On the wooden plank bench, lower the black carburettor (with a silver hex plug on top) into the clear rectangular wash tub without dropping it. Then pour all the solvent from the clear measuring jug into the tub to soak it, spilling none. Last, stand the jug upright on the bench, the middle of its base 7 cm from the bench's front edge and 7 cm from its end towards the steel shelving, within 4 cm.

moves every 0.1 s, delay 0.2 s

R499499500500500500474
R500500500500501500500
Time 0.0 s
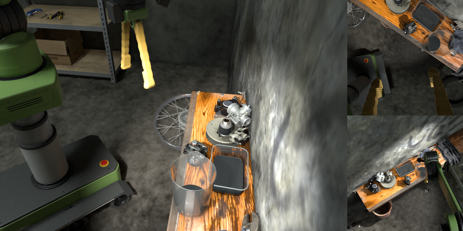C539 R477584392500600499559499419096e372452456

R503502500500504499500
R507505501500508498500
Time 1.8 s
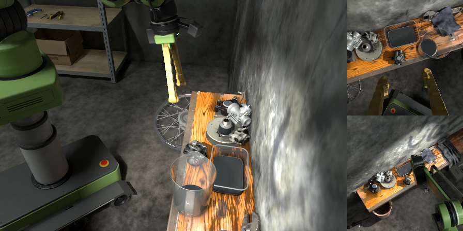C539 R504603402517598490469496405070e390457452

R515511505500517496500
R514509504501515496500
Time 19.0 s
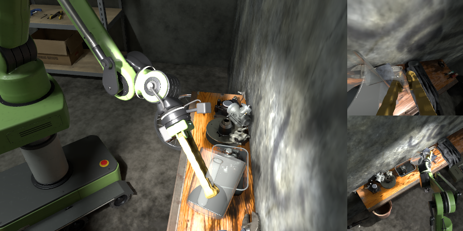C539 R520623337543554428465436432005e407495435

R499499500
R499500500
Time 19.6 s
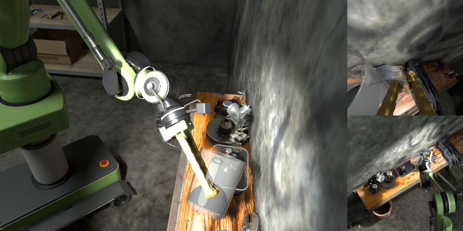C539 R520623337543554428465436431005e407495435

R501496503496501503500
R502494505492500504500
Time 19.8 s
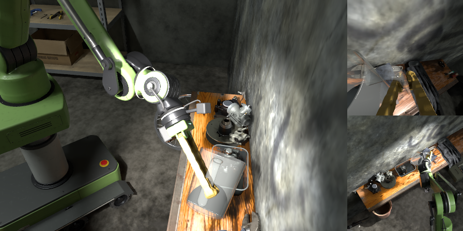C539 R520623337543554428465436431005e407495435

R502493506490500505500
R503494506490500505500
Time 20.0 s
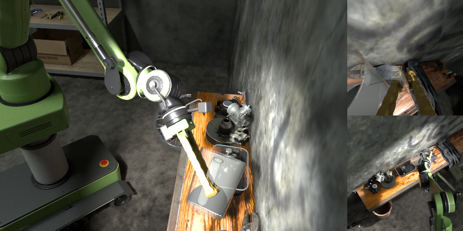C539 R520623338541553426466434434005e408496436

R503496507491501505500
R502497506492501505500
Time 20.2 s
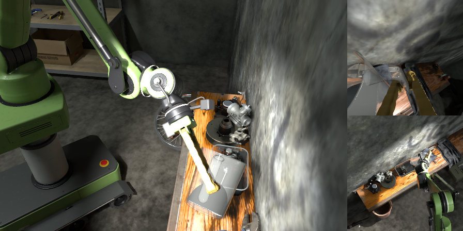C539 R521621339539549422468428439005e409496437

R502497506493500504500
R502497505493500503500
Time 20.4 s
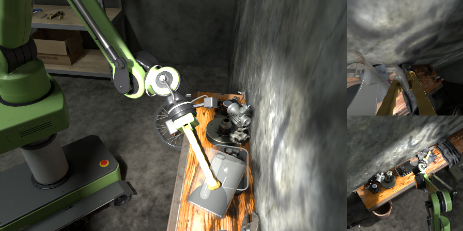C539 R522621341537544418472421446005e413498438

R502498505494500503500
R502498505495500503500
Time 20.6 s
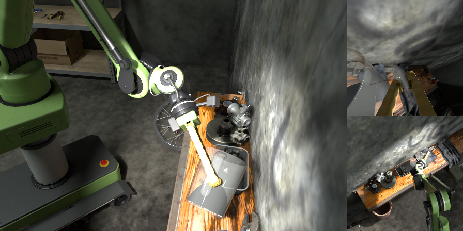C539 R522620342535541416474418449005e413498438

R501498504496500502500
R501499503496500502500
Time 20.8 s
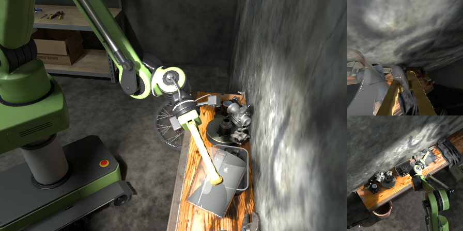C539 R523620343535537414475415453005e415499439

R502499504496500502500
R502499504496500502500
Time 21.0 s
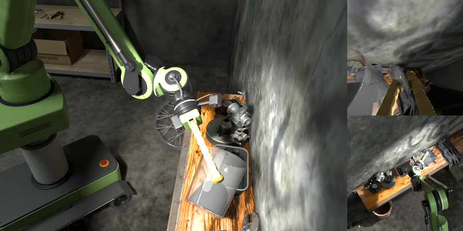C539 R524620344534535413477413456005e416500439

R502499505496500502500
R502499504496500502500
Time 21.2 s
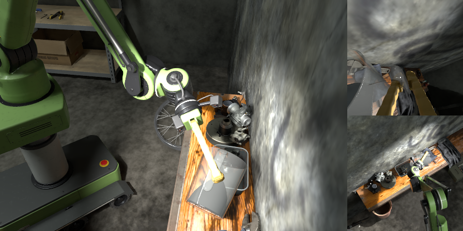C539 R524620345533533412478411459005e418500439

R502497504496500502500
R502497504496500502500
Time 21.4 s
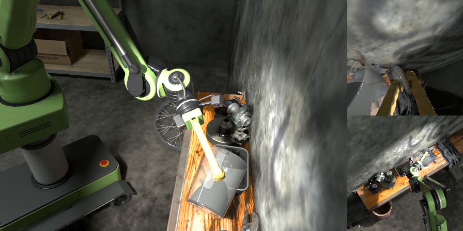C539 R525620346533530411480410462005e419501440

R502496505496500502500
R502496505496500502500
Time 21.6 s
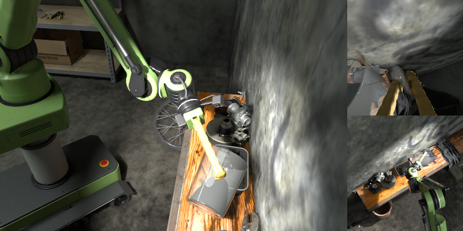C539 R525619347532528410481408465005e421502440

R502494505495500502500
R502494505495500503500
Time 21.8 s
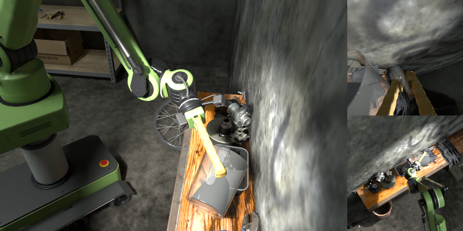C539 R526619349532525409483407468005e422503441

R502494505496500503500
R502494505496500502500
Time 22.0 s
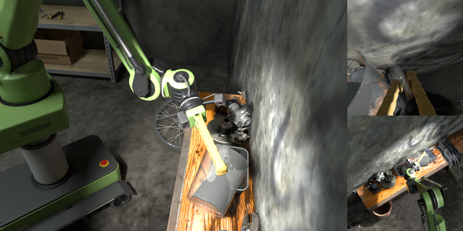C539 R526618349532523408484406471005e423503441

R502494505496500502500
R502494505495500502500
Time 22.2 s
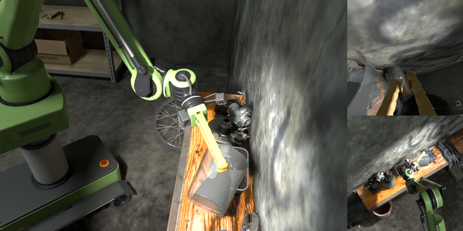C539 R527617351531521407487404474005e423504442

R502494505496500502500
R502494505496500502500
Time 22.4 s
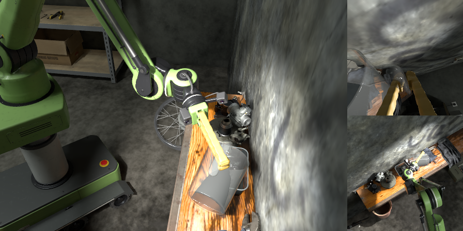C539 R528616352531518407488403477005e424504442

R502494505495500502500
R503495505495500502500
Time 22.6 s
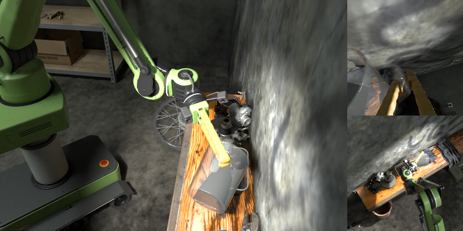C539 R528615353531516406490402481005e425504443

R503495506496500502500
R502494506496500502500
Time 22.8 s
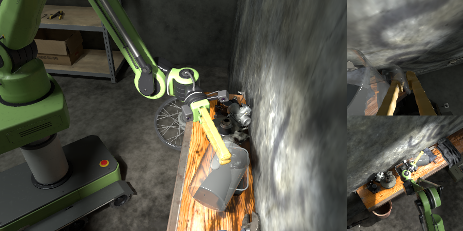C539 R529614354530513406491402484005e426505444

R502494506495500503500
R503495506495500503500
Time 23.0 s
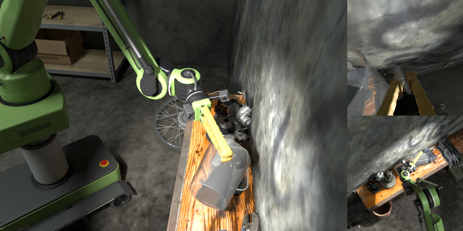C539 R530613356530510405493401487005e427506444

R504494508494500503500
R506493511492500504500
